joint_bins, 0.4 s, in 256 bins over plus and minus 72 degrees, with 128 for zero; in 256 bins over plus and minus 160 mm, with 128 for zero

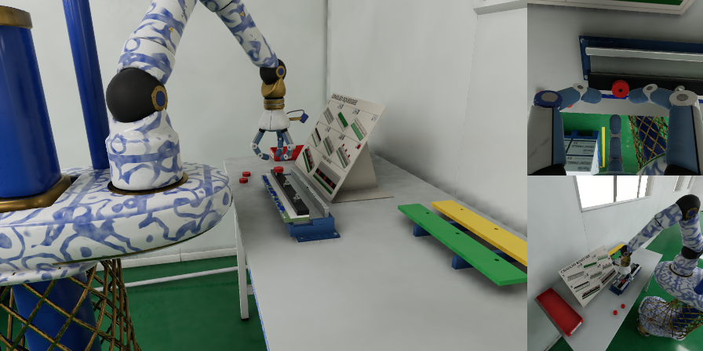R joints -59 35 -21 110 19 38 143, 386 294 112, 1 1 -100, -46 -89 -1, 41, tips 0 -29 132, 25 14 133, -24 14 132. Torso joints 576. Base. Camera 176 -765 406, 15 94 -30, 98 -17 -4

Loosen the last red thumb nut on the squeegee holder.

128 130 127 129 130 126 133 74 128 128 128 128 128 128 128 128 128 128 128 128 128
